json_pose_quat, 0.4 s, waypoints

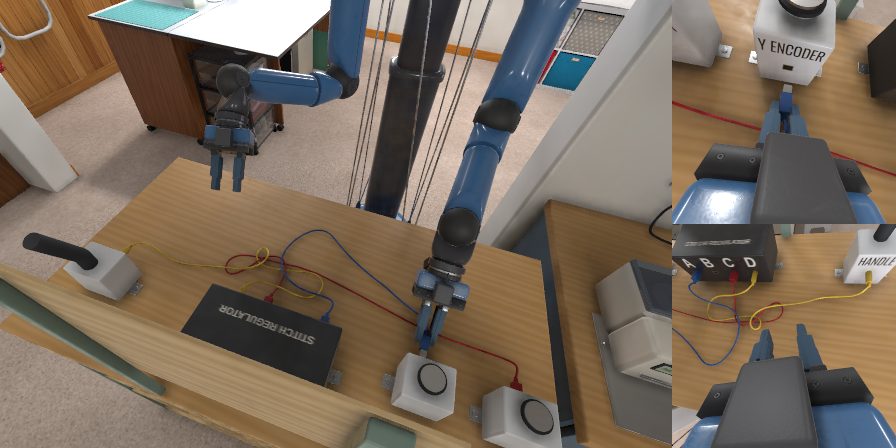R 477 -402 138, 74 8 -67, 10 -99 0, 36. L 682 65 27, 74 -11 -66, -15 -99 0, 15. Base. Camera 940 -109 632, -64 -6 -77, -17 98 6
{"right": {"position": [0.477, -0.402, 0.138], "rotation": [0.020, -0.912, -0.048, -0.406], "gripper": 0.036}, "left": {"position": [0.682, 0.065, 0.027], "rotation": [0.029, 0.910, -0.067, 0.409], "gripper": 0.015}, "base": [0.000, 0.000, 0.000]}

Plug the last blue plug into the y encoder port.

{"right": {"position": [0.477, -0.401, 0.138]}, "left": {"position": [0.694, 0.067, 0.038], "rotation": [0.032, 0.909, -0.068, 0.410], "gripper": 0.000}}
